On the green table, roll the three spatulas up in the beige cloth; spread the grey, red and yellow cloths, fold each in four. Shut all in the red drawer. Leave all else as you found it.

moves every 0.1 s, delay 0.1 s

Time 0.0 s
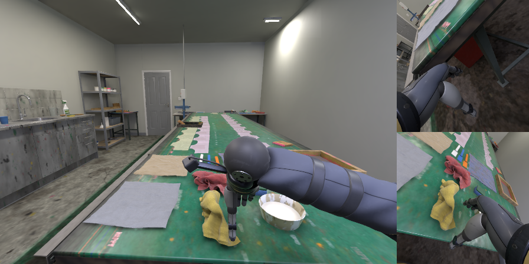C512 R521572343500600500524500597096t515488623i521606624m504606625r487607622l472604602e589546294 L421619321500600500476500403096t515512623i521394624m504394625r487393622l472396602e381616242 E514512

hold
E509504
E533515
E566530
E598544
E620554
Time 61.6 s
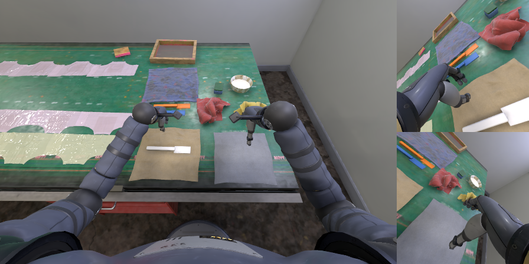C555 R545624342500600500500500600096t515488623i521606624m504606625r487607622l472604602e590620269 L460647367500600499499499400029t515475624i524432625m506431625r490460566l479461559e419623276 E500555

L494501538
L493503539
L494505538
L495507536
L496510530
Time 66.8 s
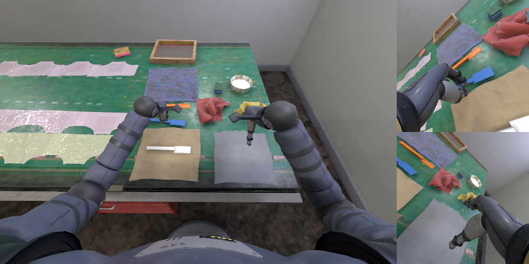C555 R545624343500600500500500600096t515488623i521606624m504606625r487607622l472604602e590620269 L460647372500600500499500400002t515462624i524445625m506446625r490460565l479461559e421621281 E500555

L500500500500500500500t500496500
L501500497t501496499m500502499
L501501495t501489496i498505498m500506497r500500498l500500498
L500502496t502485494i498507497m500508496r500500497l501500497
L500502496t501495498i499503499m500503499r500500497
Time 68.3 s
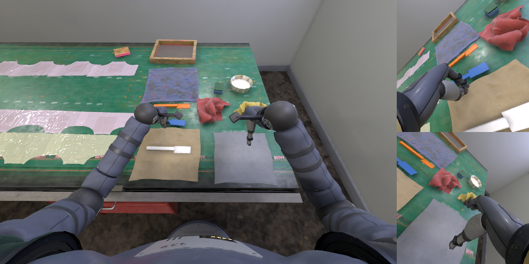C555 R545624343500600500500500600096t515488623i521606624m504606625r487607622l472604602e590620269 L461649366500600500499500400000t515458624i523449626m507450625r490459560l479460555e420623276 E500555

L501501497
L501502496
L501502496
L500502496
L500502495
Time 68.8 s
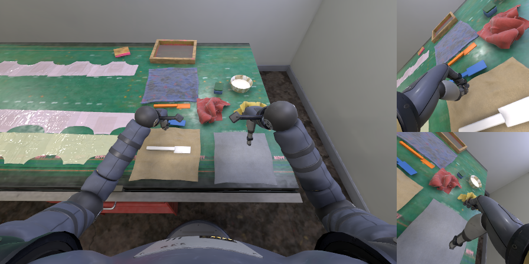C555 R545624343500600500500500600096t515488623i521606624m504606625r487607622l472604602e590620269 L461650364500600500499500400000t515458624i523449626m507450625r490459560l479460555e419624274 E500555

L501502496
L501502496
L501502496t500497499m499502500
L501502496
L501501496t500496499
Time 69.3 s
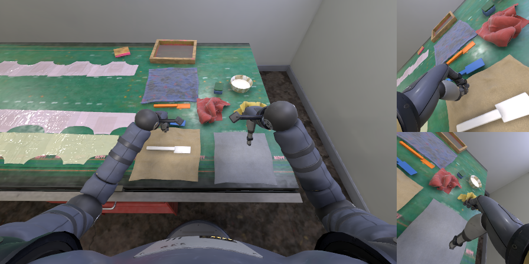C555 R545624343500600500500500600096t515488623i521606624m504606625r487607622l472604602e590620269 L462651362500600500499500400000t515458624i523449626m507449625r490459560l479460555e419624272 E500555

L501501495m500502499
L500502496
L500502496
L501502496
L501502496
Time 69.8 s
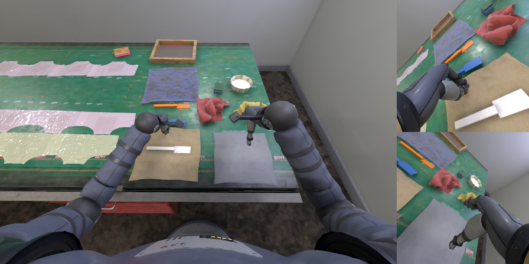C555 R545624343500600500500500600096t515488623i521606624m504606625r487607622l472604602e590620269 L462652360500600500499500400000t515458624i523449626m506450625r490459560l479460555e419625270 E500555

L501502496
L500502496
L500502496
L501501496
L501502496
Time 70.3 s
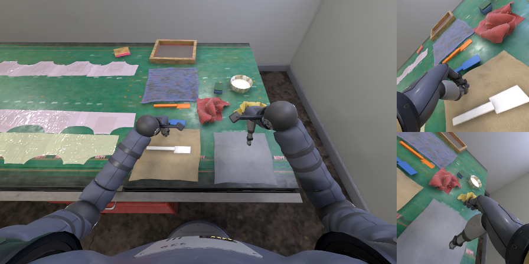C555 R545624343500600500500500600096t515488623i521606624m504606625r487607622l472604602e590620269 L462654357500600500499500400000t515458624i523449626m506450625r490459560l479460555e418626268 E500555

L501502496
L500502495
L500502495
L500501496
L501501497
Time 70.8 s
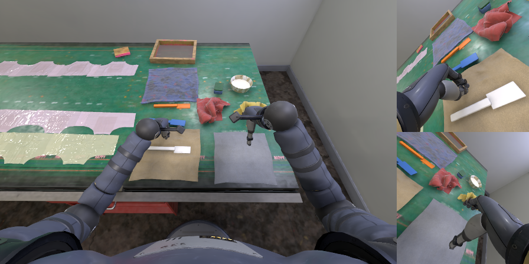C555 R545624343500600500500500600096t515488623i521606624m504606625r487607622l472604602e590620269 L463655355500600500499500400000t515458624i523449626m506450625r490459560l479460555e418626266 E500555

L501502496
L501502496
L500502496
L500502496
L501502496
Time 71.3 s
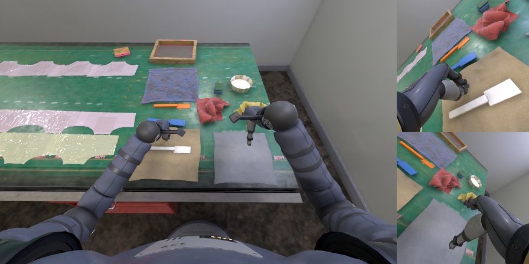C555 R545624343500600500500500600096t515488623i521606624m504606625r487607622l472604602e590620269 L463656353500600500499500400000t515458624i523449626m506450625r490459560l479460555e418627264 E500555

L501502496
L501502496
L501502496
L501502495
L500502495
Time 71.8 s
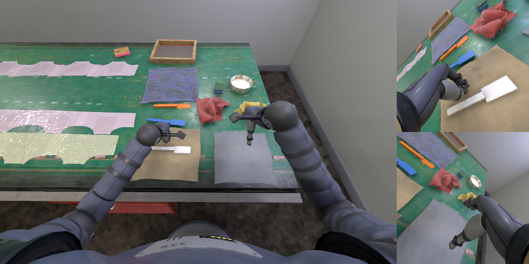C555 R545624343500600500500500600096t515488623i521606624m504606625r487607622l472604602e590620269 L464657351500600500499500400000t515458624i523449626m506450625r490459560l479460555e418627262 E500555

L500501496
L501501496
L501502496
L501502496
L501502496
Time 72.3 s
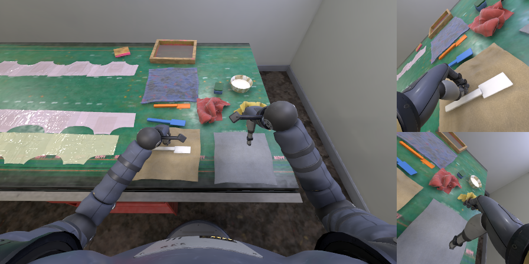C555 R545624343500600500500500600096t515488623i521606624m504606625r487607622l472604602e590620269 L464658348500600500499500400000t515458624i523449626m506450625r490459560l479460555e417628260 E500555

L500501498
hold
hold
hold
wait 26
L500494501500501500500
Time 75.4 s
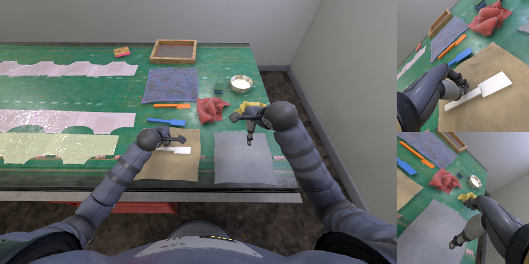C555 R545624343500600500500500600096t515488623i521606624m504606625r487607622l472604602e590620269 L464658348500600500499500400000t515458624i523449626m506450625r490459560l479460555e417628259 E500555

L499488504t500500499i500499500m500498500r500500501l500500501
L498486507500502500500t500509500i501490500m500489500r500500502l500501502
L497487510500503500500t500517501i501485501m500486501r500502503l500502503
L496490514500504500500t500517500i500485500m500483500r500502503l500502503
L495495516500504500500t500511500i500489500r500500502l500500502
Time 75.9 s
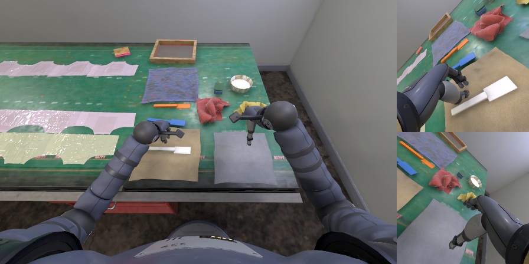C555 R545624343500600500500500600096t515488623i521606624m504606625r487607622l472604602e590620269 L463652351500600500495500400017t515469625i524438626m506438626r490460563l479461557e416627263 E500555

L494497519500504500500r500500502
L493497522500505500500l500499501
L492498523500505500500r500500501
L492499523500503500500r500499501
L494499523501502500500
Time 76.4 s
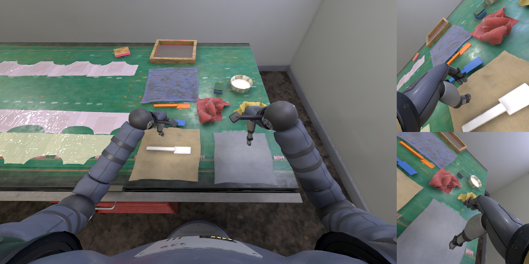C555 R545624343500600500500500600096t515488623i521606624m504606625r487607622l472604602e590620269 L459651363499600500487499401032t515477624i524430626m506430625r490460566l478461559e415623272 E500555

L495499523501502500500
L496500524
L497501525
L497503525
L498506523
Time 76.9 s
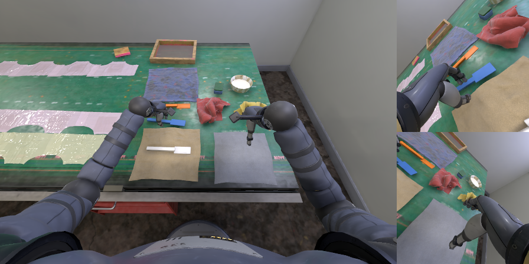C555 R545624343500600500500500600096t515488623i521606624m504606625r487607622l472604602e590620269 L457651376499600500484500401032t515477624i524430626m506430625r490460566l478461559e417619281 E500555

L498508516
L499509510
L500512504
L500512501
L500508500
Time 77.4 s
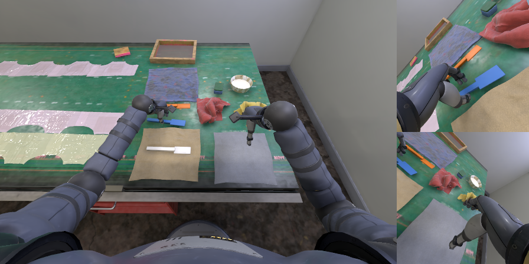C555 R545624343500600500500500600096t515488623i521606624m504606625r487607622l472604602e590620269 L457656383499600500484500401032t515477624i524430626m506430625r490460566l478461559e420617286 E500555

hold
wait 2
L500501500
L499502500
L500503500
L500504500
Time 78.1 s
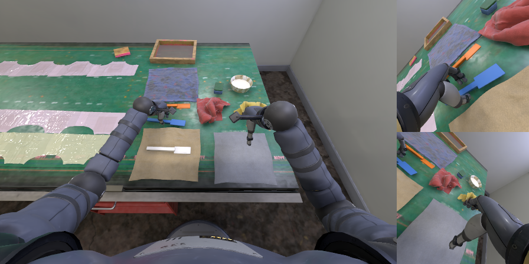C555 R545624343500600500500500600096t515488623i521606624m504606625r487607622l472604602e590620269 L456658383499600500484500401032t515477624i524430626m506430625r490460566l478461559e421617286 E500555

L500504500
L500504499
L500504499
L500504500
L500504500
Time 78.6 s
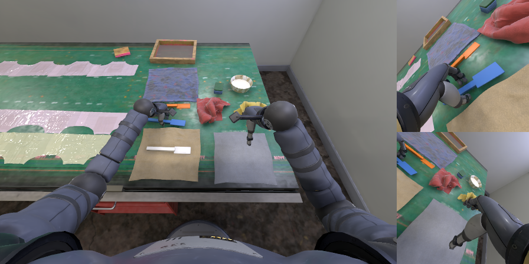C555 R545624343500600500500500600096t515488623i521606624m504606625r487607622l472604602e590620269 L456660383499600500484500401032t515477624i524430626m506430625r490460566l478461559e421618285 E500555

L500504500
L500505500
L500500500
hold
Li499499499
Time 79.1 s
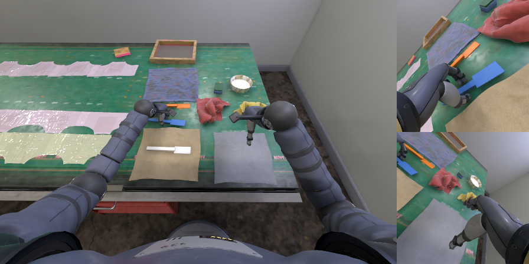C555 R545624343500600500500500600096t515488623i521606624m504606625r487607622l472604602e590620269 L456661383499600500484500401032t515477624i524430626m506430625r490460566l478461559e421618286 E500555

hold
Li500499500
hold
Lt500497500i500502500m500503500
Lt500495500i500505500m500505500
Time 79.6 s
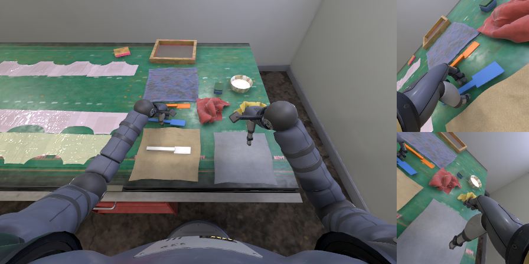C555 R545624343500600500500500600096t515488623i521606624m504606625r487607622l472604602e590620269 L456661383499600500484500401032t515477624i524429625m506430625r490460566l478461559e421618285 E500555

hold
Lt500495500i500504500m500505500
Lt500496500i500505500m500505500
Lt500495500i500505500m500505500
L500500500t500495500i500505500m500505500
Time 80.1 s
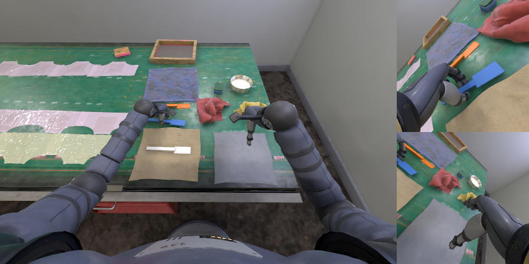C555 R545624343500600500500500600096t515488623i521606624m504606625r487607622l472604602e590620269 L456661383499600500484500401019t515471625i524437625m506438625r490460566l478461559e421618285 E500555

Lt500495500i500505500m500505500
Lt500499500i500505500m500500499
Lt500494498i500501499m500502498
Lt501490497i499503498m500504498r500500498l501500498
Lt501486496i499504498m500506498r500500497
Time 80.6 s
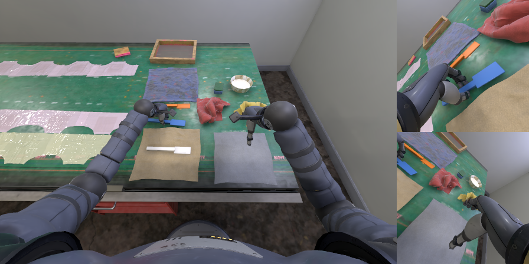C555 R545624343500600500500500600096t515488623i521606624m504606625r487607622l472604602e590620269 L456661383499600500484500401015t515470625i524440626m506440625r490460566l478461559e421618285 E500555

Li499505498l501500497
Lr500500497
Lr500500497l500500498
Lr500500497l500500498
hold
Lr500500497l500499498
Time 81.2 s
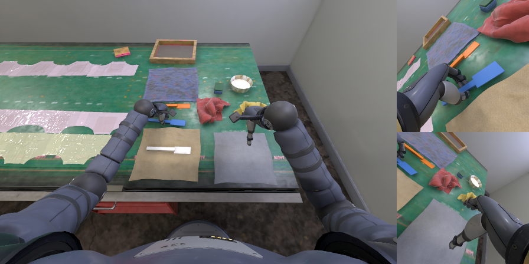C555 R545624343500600500500500600096t515488623i521606624m504606625r487607622l472604602e590620269 L456661383499600500484500401014t515468625i524440625m507440625r490460560l479461555e421618285 E500555

hold
Lr500499497l500499498
hold
hold
L500494500r499499499l500499499
L501489499
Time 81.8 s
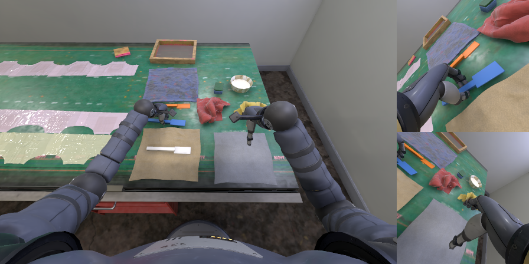C555 R545624343500600500500500600096t515488623i521606624m504606625r487607622l472604602e590620269 L456661383499600500484500401014t515468625i524440625m507440625r491459557l479459552e421618285 E500555

L501488497
L501489494r500498499
L503491489500499500500
L504494484500498500500
L505496480499497500500
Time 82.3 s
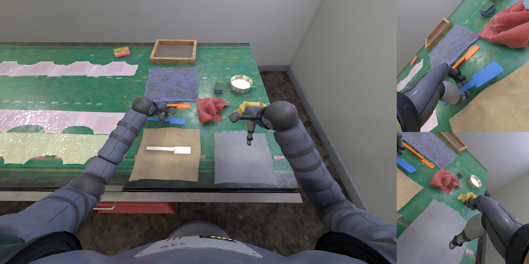C555 R545624342500600500500500600096t515488623i521606624m504606625r487607622l472604602e590620269 L458655379499600501485501401014t515468625i524440625m507440625r490457556l478458551e420618284 E500555

L506496477499497500500
L506497476500497500500
L506498476500497500500
L506499477500498500500
L506500478500498500500
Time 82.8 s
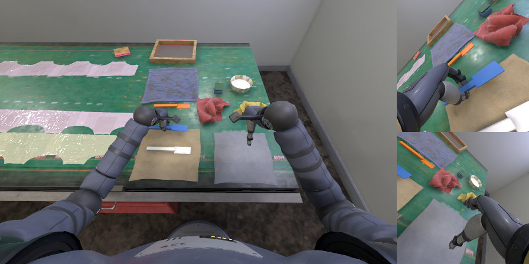C555 R545624343500600500500500600096t515488623i521606624m504606625r487607622l472604602e590620269 L461654367499600500491500400014t515468625i524440625m507440625r490457556l478458551e419623275 E500555

L505500478499497500500
L506500478499497500500
L506501479500498500500
L505501479500498500500
L504501481500498500500
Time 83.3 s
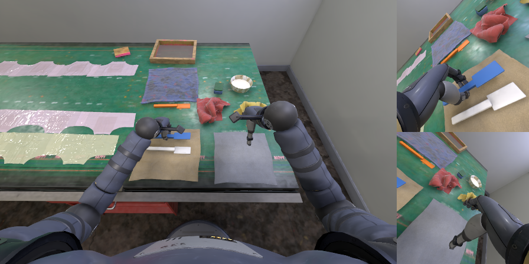C555 R545624343500600500500500600096t515488623i521606624m504606625r487607622l472604602e590620269 L464654355499600500496500400014t515468625i524440625m507440625r490457556l478458551e419626267 E500555

L504502484
L503506489
L502508493
L501505497
L500502499
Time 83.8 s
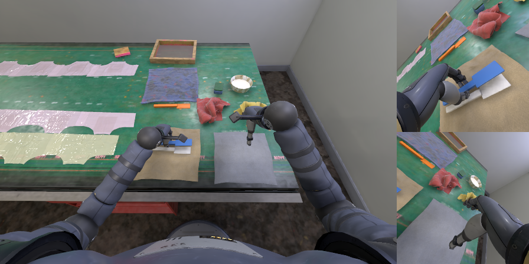C555 R545624343500600500500500600096t515488623i521606624m504606625r487607622l472604602e590620269 L465656348499600500497500400014t515468625i524440625m507440625r490457556l478458551e419628260 E500555

hold
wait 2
L500501500
L500503500
L500505500
L500504500
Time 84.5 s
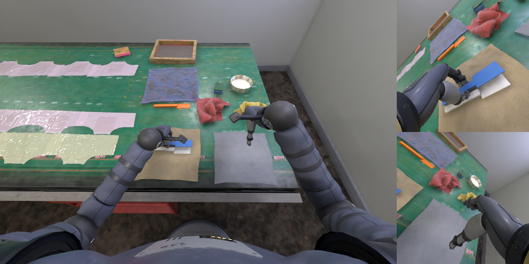C555 R545624343500600500500500600096t515488623i521606624m504606625r487607622l472604602e590620269 L465657348500600500497500400014t515468624i524440625m507440625r490457556l478458551e419628260 E500555

L500500500
hold
hold
hold
hold
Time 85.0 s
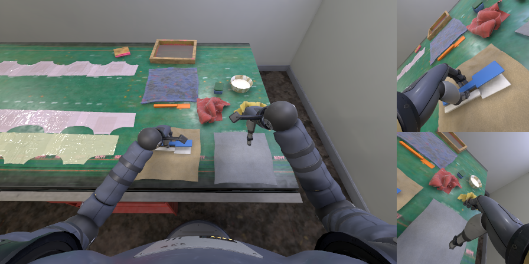C555 R545624342500600500500500600096t515488623i521606624m504606625r487607622l472604602e590620269 L465657348500600500497500400014t515468624i524440625m507440625r490457556l478458551e419628260 E500555

hold
L500499500t501492497i499504499m499504498
Lt500498500i500501500m500501500
Lt500501500i500499500m500499500
Lt500502500i500498500m500498500
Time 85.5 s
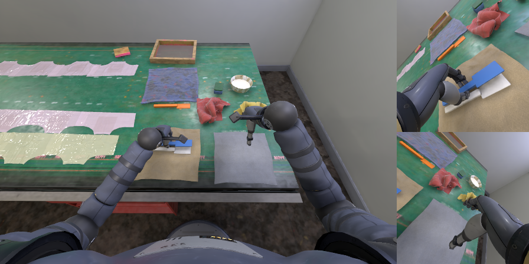C555 R545624343500600500500500600096t515488623i521606624m504606625r487607622l472604602e590620269 L465657348500600500497500400016t515470625i524439625m507439626r490457556l478458551e419628260 E500555

Lt500503500i500496500m500496500
Lt500504500i500495500m500495500
Lt500504500i500495500m500494500r500501502l500500503
Lr500502506l500502505
Lm500498500r500501504l500501503
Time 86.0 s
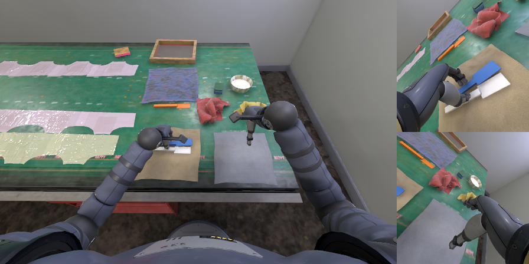C555 R545624343500600500500500600096t515488623i521606624m504606625r487607622l472604602e590620269 L465657348500600500497500400027t515474625i524433625m507433625r490458557l478458553e419628260 E500555

Lr500501506l501502505
L499498500r500501505l501501503
L499491500l501501503
L500484502
L499483506r500500501l500500501
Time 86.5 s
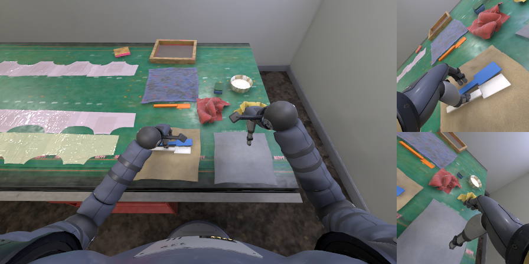C555 R545624343500600500500500600096t515488623i521606624m504606625r487607622l472604602e590620269 L465655348500600500497500400028t515475625i524432625m506432625r490460565l479461559e419628260 E500555

L499486511500499500500
L499490520
L498492528
L497494534
L497495538500499500500
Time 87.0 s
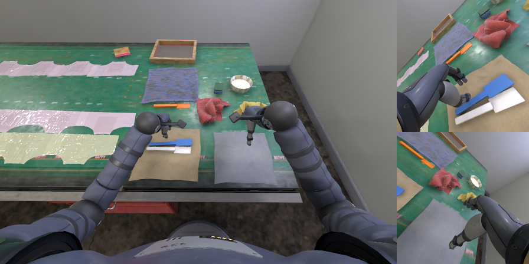C555 R545624343500600500500500600096t515488623i521606624m504606625r487607622l472604602e590620269 L464648361499600500498500400028t515475625i524432625m506432625r490460566l478461559e422625272 E500555

L498496539
L498497538500499500500
L498498537
L498500535501499500500
L498501535e501481527
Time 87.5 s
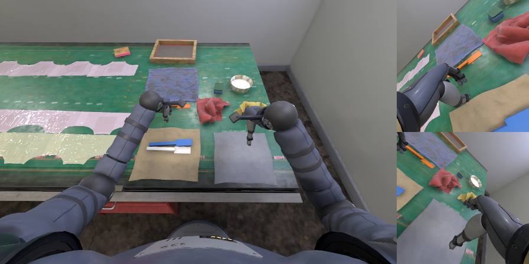C555 R545624343500600500500500600096t515488623i521606624m504606625r487607622l472604602e590620269 L463647380500600499500499400028t515475625i524432625m506432625r490460566l478461559e427619285 E500555

L498502537501499500500e500477529
L496503538
L498505536500499500500
L498506533
L499507529501499500500
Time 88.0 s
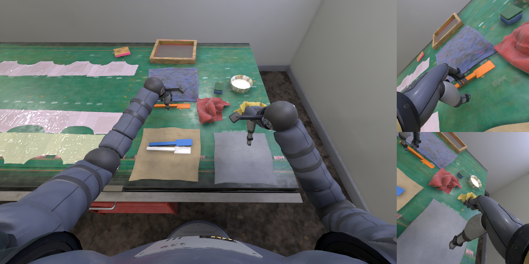C555 R545624342500600500500500600096t515488623i521606624m504606625r487607622l472604602e590620269 L462649400499600499501499400028t515475625i524432625m506432625r490460566l478461559e431608300 E500555

L499510522
L500513516
L500516510
L500517505
L500512501
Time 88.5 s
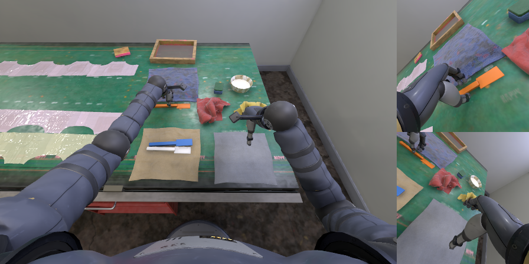C555 R545624342500600500500500600096t515488623i521606624m504606625r487607622l472604602e590620269 L462656410500600500502500400028t515475625i524432625m506432625r490460566l478461559e440598309 E500555

hold
hold
hold
L499500500
L499502500
L500503501
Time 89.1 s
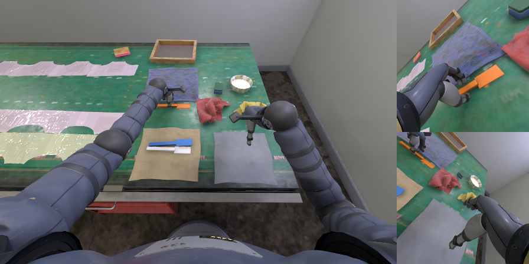C555 R545624343500600500500500600096t515488623i521606624m504606625r487607622l472604602e590620269 L462658410500600500502500400028t515475625i524432625m506432625r490460566l478461559e441598309 E500555

L501503501
L500503500
L500504500
L499504500
L499503501
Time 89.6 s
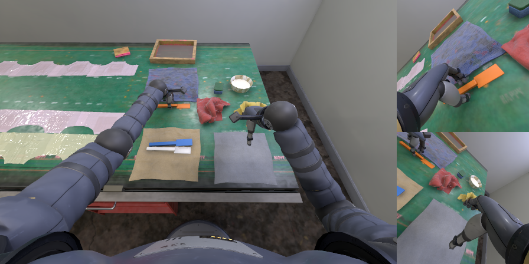C555 R545624343500600500500500600096t515488623i521606624m504606625r487607622l472604602e590620269 L462660410500600500502500400028t515475625i524432625m506432625r490460566l478461559e442597309 E500555

L500503501
L501504500
L500504500
hold
hold
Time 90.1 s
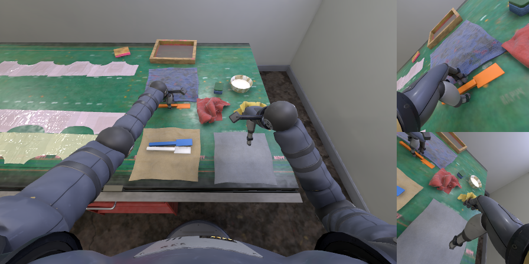C555 R545624343500600500500500600096t515488623i521606624m504606625r487607622l472604602e590620269 L461661411500600500502500400029t515475625i524432625m506432625r490460566l478461559e443596310 E500555

hold
Lt500494500i500504500m500505500
hold
Li500504500m500505500
L500503500t500492499i500504500m500505500
Li500504500m500505500
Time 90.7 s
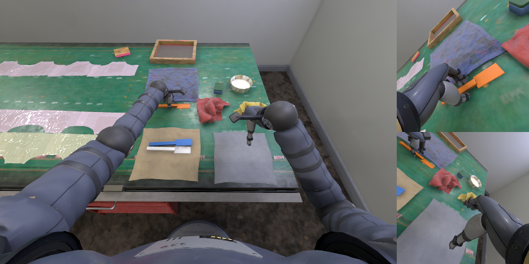C555 R545624343500600500500500600096t515488623i521606624m504606625r487607622l472604602e590620270 L461661411500600500502500400023t514474625i524436625m507437626r490460566l478461559e443596311 E500555

Lt501492499i500505500m500506500
L499502500t501493499i500505500m500506499
Lt501497499i500505500m500500499
Lt501495499i499501500m500503499
Lt501490497i499502498m499504498r500500499l501500499
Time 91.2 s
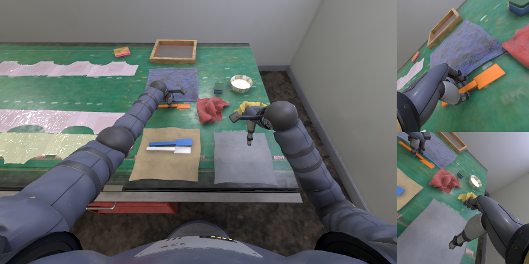C555 R545624343500600500500500600096t515488623i521606624m504606625r487607622l472604602e590620269 L462661411500600500502500400016t515472625i524442626m507441625r490460566l478461559e443596310 E500555

Lt501485496i499504498m499507498r500500497l501500497
Lt501485496i499505498
Lr500500497l501500497
Lm500506497r500500497l501500498
Ll500500498
